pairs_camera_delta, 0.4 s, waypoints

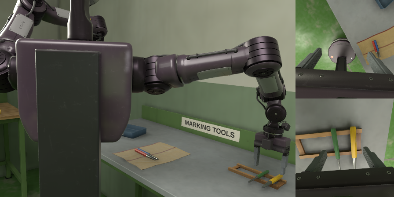R 454 255 954, -4 99 15, 63 14 -76, 87. L -254 -72 1205, -3 99 15, 99 1 13, 110. Base. Camera 1326, 3 -99 -15

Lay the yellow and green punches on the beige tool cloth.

R: position x=+0 y=+34 z=+6 rotation rx=+0.1 ry=+0.1 rz=-0.5 grip=-40 | L: position x=+0 y=+0 z=+0 rotation rx=+0.1 ry=+0.0 rz=+0.0 | base forward=+0 left=+0 turn_left=+0.0
